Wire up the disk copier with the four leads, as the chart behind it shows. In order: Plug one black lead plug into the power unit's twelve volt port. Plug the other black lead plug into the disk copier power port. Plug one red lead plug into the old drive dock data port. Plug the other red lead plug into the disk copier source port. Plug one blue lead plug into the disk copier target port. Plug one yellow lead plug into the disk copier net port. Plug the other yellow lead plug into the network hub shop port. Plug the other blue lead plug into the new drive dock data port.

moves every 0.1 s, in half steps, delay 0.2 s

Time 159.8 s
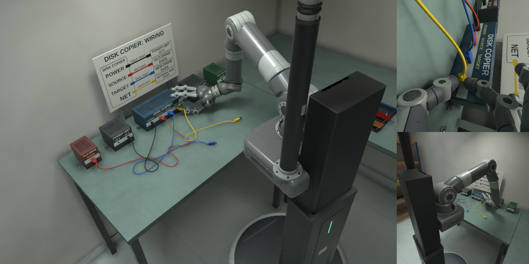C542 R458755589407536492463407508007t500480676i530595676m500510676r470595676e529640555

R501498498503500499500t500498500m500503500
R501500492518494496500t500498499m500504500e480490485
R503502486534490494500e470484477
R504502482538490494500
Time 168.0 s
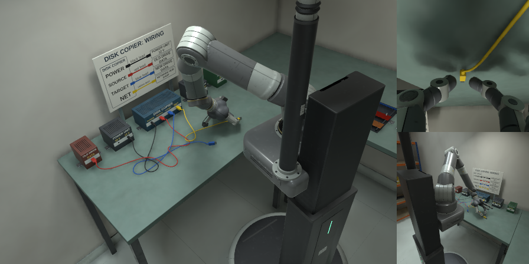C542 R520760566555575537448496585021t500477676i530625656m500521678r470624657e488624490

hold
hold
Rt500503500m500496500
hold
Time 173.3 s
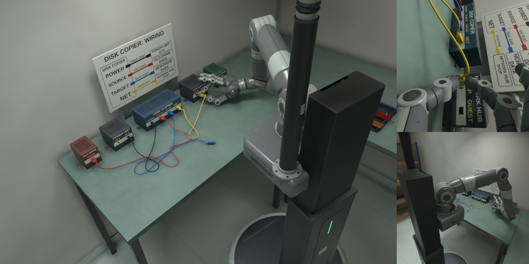C542 R488752608402519495480406527007t500482675i530595676m500513678r470595676e552651567

R490504509
R493502508497498501500
R494502504
R496502505t500504499i500501499m500493497r500502499
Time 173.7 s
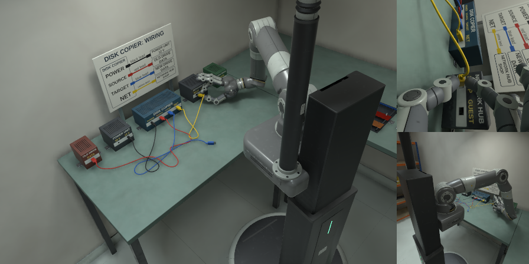C542 R486753610402519492480406528008t500482675i530596676m500513678r470596676e552654568

R496500505498502499500
R497500503
R497500501
R497500501503498499500
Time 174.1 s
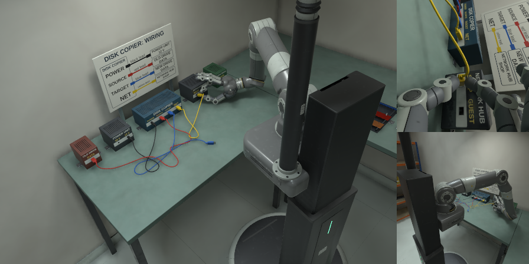C542 R485753611402519493480406529008t500482675i530597675m500513678r470597675e552654568

R499500502505498497500
R500504500511496493500
R500506500514494490500
R498506499518494489500t500505498m500492497
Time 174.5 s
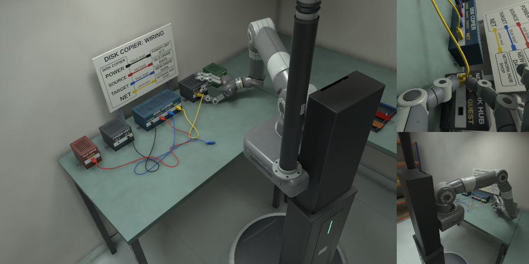C542 R485754611403522492477406524008t500482675i530597675m500513678r470597675e550653567

R497508501522494491500t500506497i500499501m500491496r500499501
R495508503518494491500t500508497m500489496r500498501
R495508503509496492500i500498501m500488495
R494508504502498494500t500510496m500487495
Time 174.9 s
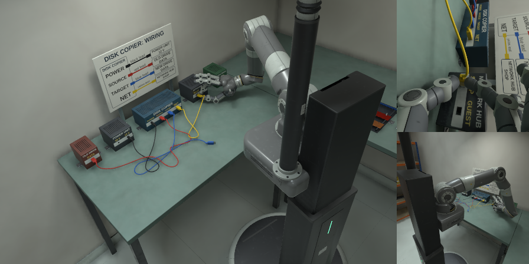C542 R485755611405530491469405510007t500482675i530597675m500512677r470597675e546650565

R494508506500498494500t500511496m500485494
R494508506
R492506506503500499500r500499500
R492506504502500501500t500511495m500486495
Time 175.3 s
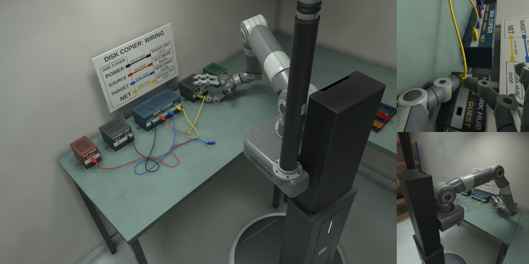C542 R485755611407535490465407508007t500482676i530595676m500512677r470595676e543649564

hold
hold
R490506503502500501500t500512494m500485494
R488506504t500513494m500484494
R487506506
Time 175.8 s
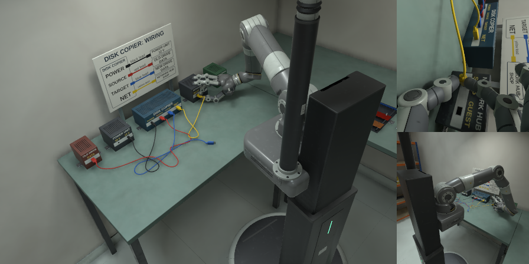C542 R485756611407535490464407507007t500482676i530595676m500512677r470594676e543649564

R487506506
R485506506497500501500
R485506508
R483506507
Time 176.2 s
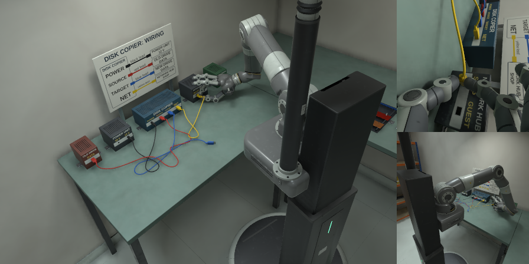C542 R484756612407536490463407507006t500482676i530595676m500511676r470594676e542649564

R483506507500500500500m500482493
R482506509
R482506509499500502500
hold
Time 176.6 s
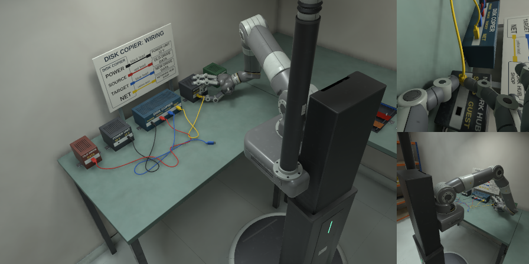C542 R484756612408537490462408507007t500481676i530595676m500511676r470594676e542649564

hold
hold
R496502501t500508497m500490496
R501498498500500500500t500501500m500499500
R503496499t500499500m500501500
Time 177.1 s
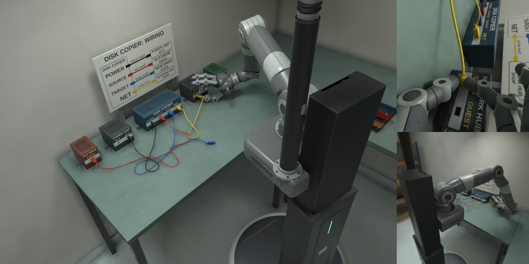C542 R483756613408537490462408507007t500481676i530595676m500511676r470594676e542649564

Rt500498500m500503500
R504498501t500497499m500504500
R509496503m500503500
R521488511i500505497m500503500r500506498
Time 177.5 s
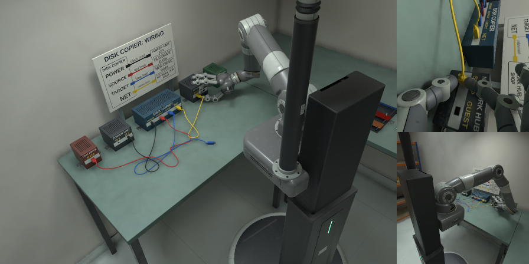C542 R483755612408537490462408507012t500478677i530595676m500513676r470594676e542648564

R529478514500502500500t500501500i500516492m500503501r500518491
R528456499501506496500t500502500i500517490m500503501r500520489e499452483
R521436475503510492500i500516490m500503501r500517489e483416463
R501430458503520486500i500515489m500502501r500513490
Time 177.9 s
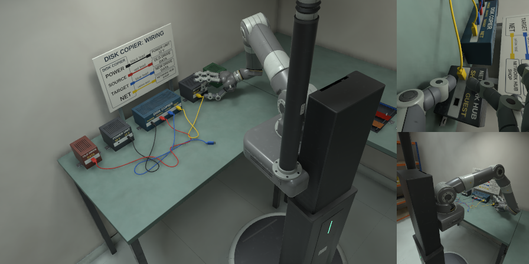C542 R488752614408537491462408508016t500477676i530606671m500517677r470606671e544643563

R485438451502532482500m500502501r500509493
R472446444501540479500i500507494r500506495
R466452438502544475500
R467462440499542472500r500501499
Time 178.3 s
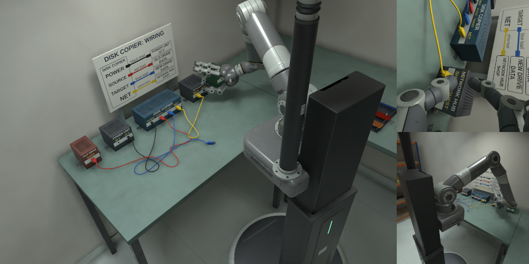C542 R488738606412547509454412514017t500478676i530622659m500519678r470623659e535618546

R469470443496538469500
R469476447494536468500
R471480448493536470500e479442381
R473484449491536470500e486456392
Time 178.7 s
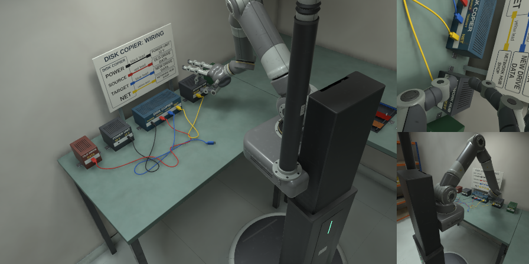C542 R482730594430564533444423531018t500478676i530624657m500519678r470624657e528599519

R472488451491536471500e493466407
R475490449491538471500e497476421
R477494448491538471500e497482440
R477494448490538473500e500490462
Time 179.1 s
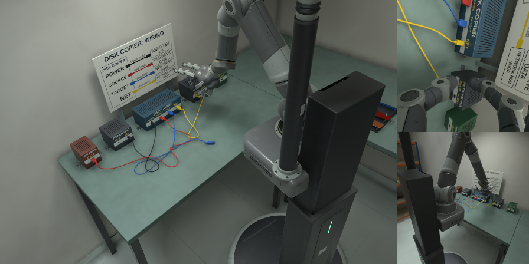C542 R477727583456578543441438552018t500478676i530624657m500519678r470624657e526591498

R479498444488540473500e493498477
R481504437486544472500e479508482
R484510429486546472500e464518488
R487516426484548473500e453526490
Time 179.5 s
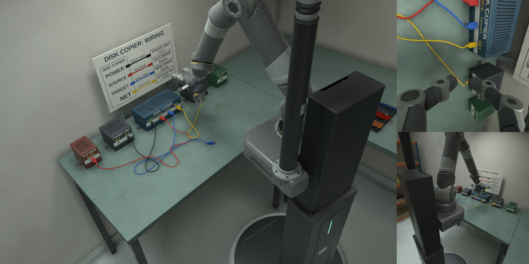C542 R474727571486588545450454573018t500478676i530624657m500519678r470624657e525590492

R495522422483550475500e445532494
R502530420483552475500e443538500
R507538418482552477500
R514544416482548479500
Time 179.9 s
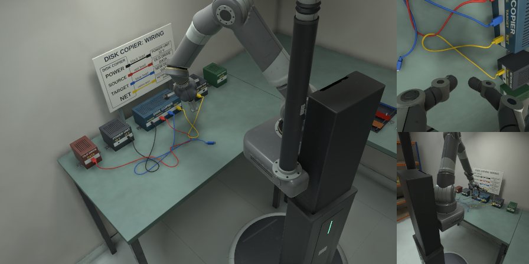C542 R474731554518593533474472592018t500478676i530624657m500519678r470624657e515596490

R519550418480538478500
R521554425479526480500
R520554441482516483500
R515546461485510489500
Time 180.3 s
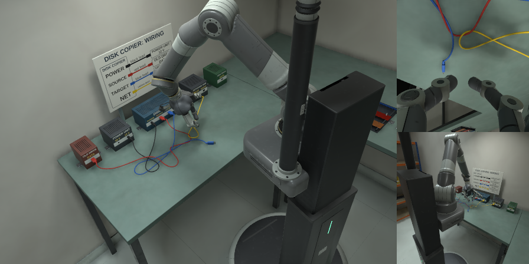C542 R478740535540591512501487599018t500478676i530624657m500519678r470624657e505604492

R508528482489506494500
hold
hold
R502502501501500498500
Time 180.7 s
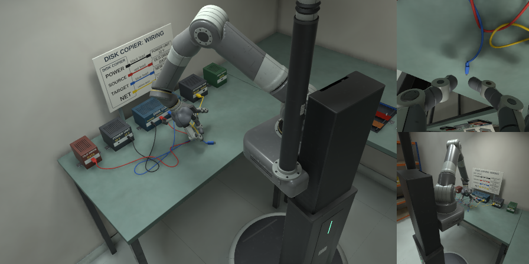C542 R481748528547588501507495600018t500478676i530624657m500519678r470624657e500610494

R508522507500498487500
R514542513498498474500
R518552517498498470500
R516550514497498472500
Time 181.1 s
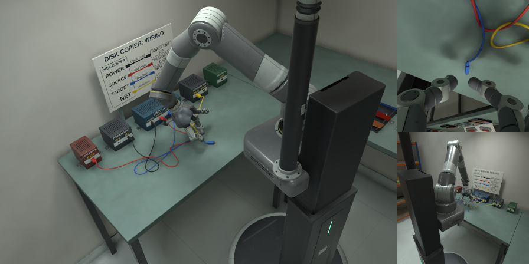C542 R483751528553585501506495600018t500478676i530624657m500519678r470624657e495617496

R516538508500500481500
R512526502500500494500
R506516500
R504512501
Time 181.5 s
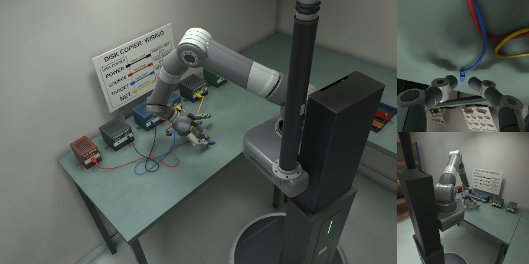C542 R486760531567574500505495600018t500478676i530624657m500519678r470624657e487629498

R500506500
hold
Rt500504500m500495500
hold
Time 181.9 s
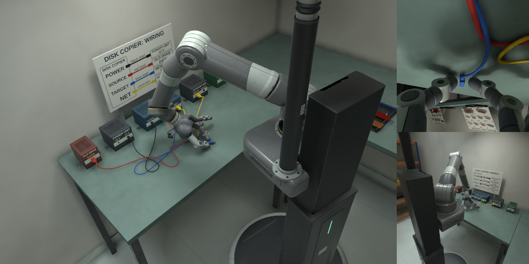C542 R487762531567574500505496600017t500479675i530624657m500519678r470624657e487630498

Rt500504500m500495500
Rt500504500m500495500
Rt500504500m500495500
Rt500504500m500495500
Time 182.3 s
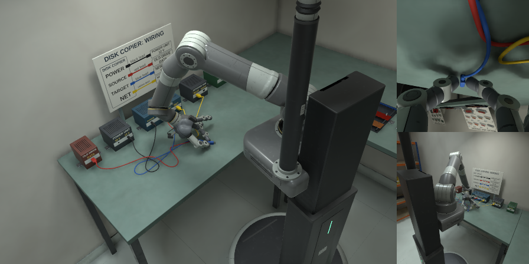C542 R487762531567574500505496600008t500482676i530624657m500514678r470624657e487630498

Rt500502499m500496498
Rt500506497i500496504m500490495r500496503
Rt500510496i500493506m500483492r500493506
Rt500512495i500493506m500482492r500492506
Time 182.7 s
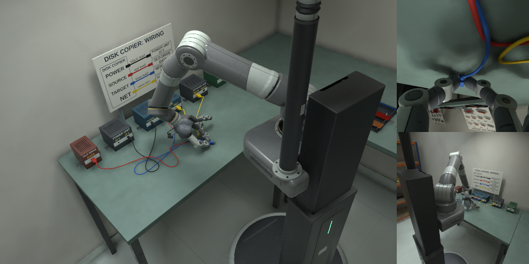C542 R487762531567574500505496600005t500483676i530624658m500511678r470623658e487630498

Ri500492506r500492506
Ri500492506r500492506
Ri500492506r500492505
Ri500492505r500492505
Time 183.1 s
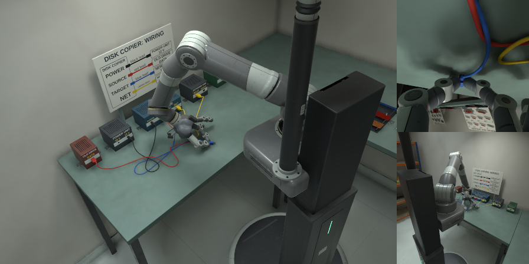C542 R487762531567574500505496600003t500484675i530615665m500511677r470613666e487630498

Ri500492505r500492505
R501490498i500492505r500492505
R501468498i500492505r500492505
R501450504499498504500i500492505r500493503
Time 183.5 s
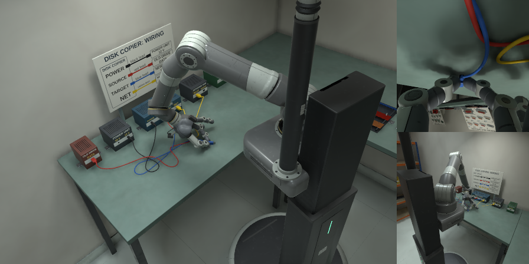C542 R487761531567575500505495600003t500484675i530610668m500511678r470603672e487629497

R502442513497496509500t500508497i500492505m500488495
R503440528490488518500t500505498i500493504m500493497r500497501
R505436546484474528500i500496502m500492497r500498501
R507434559478466535500t500507498m500490496
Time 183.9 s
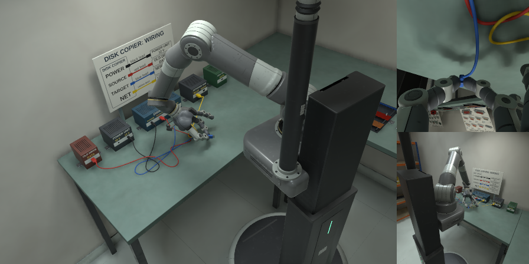C542 R487750534561580501500499600004t500484675i530600675m500511678r470596675e495617498

R509436568473466535500t500508497i500499500m500487494
R508444575470466532500t500509497i500499500m500486494
R509452579471466530500t500510496i500498501m500484493
R510456582473470531500t500511496i500497501m500482492
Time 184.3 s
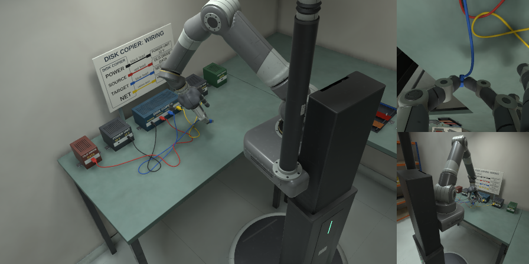C542 R488736548538592497472515595004t500484675i530597675m500511678r470595676e514601507

R515460585476470534500
R520466589481472538500
R522474590485474539500t500511495
R526480587486476542500
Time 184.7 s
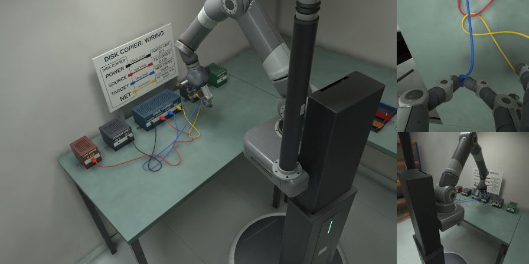C542 R490728566516598486446520582003t500484675i530594676m500511678r470595676e530597519

R528486586487480544500
R532494585488484547500
R536504582492484548500
R537510578493486551500
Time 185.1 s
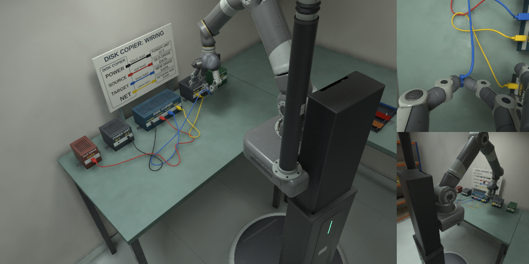C542 R496724585487596477429507570003t500485675i530594676m500511678r470595676e546600532

R538514574495488553500
R542520575497490554500
R545526574500490557500
R546532570502492558500
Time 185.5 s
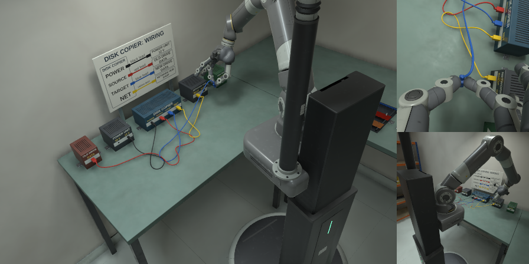C542 R503727602455585471424481562003t500485675i530594676m500511678r470595676e565610548

R545536568506494557500
R544540563510496558500
R543546561514500558500
R543550561520504553500
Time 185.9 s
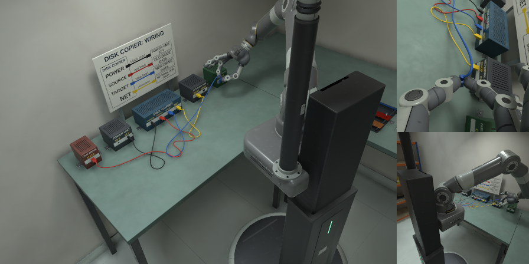C542 R512733617426560470435448555003t500485675i530594676m500511678r470595676e587633561

R541552558528508548500
R536552555534512543500
R527552551536514537500
R516550546530512529500
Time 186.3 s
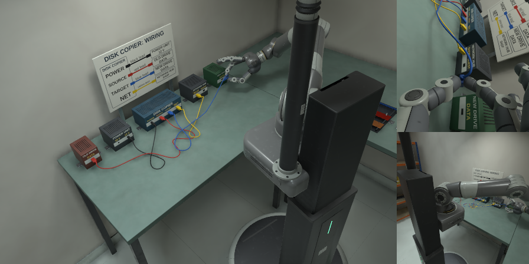C542 R521743631408535483461418542003t500485675i530594676m500511678r470595676e604660565

R504544539522510522500
R492532529514508513500
R488520517507504504500
R489510507
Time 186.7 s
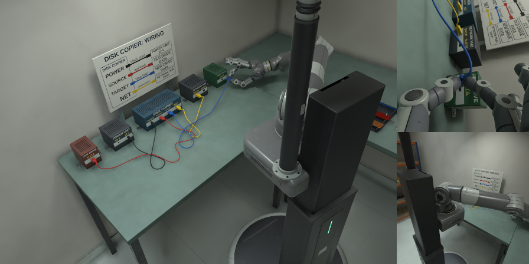C542 R523751640402520494479406528003t500485675i530594676m500511678r470595676e606680565

Rt500507498m500488495r500499500
Rt500504499m500492497
hold
Rm500492497r500501500
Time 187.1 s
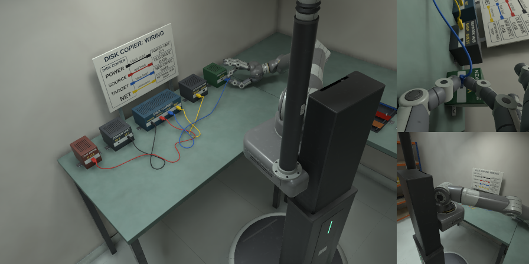C542 R522752641402520495479406527004t500484676i530594676m500511678r470594676e605681565

Ri500501500
hold
R498500499
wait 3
R492502506499498502500
R485504512
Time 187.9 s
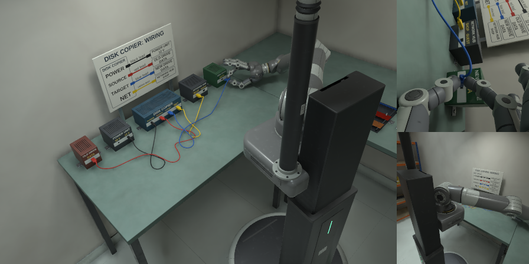C542 R522752641402520495479406528004t500484676i530595676m500511678r470595676e605681565

R488504511499498502500
R494502506
R496500505
R496500505497502501500
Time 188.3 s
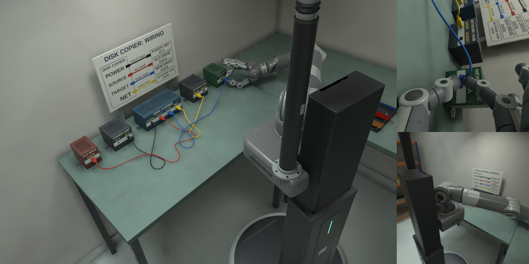C542 R520753643402519493480406528004t500484676i530595676m500511678r470595676e601685566

R497500503
R497500501
R497502501501500498500
R497502501504498495500
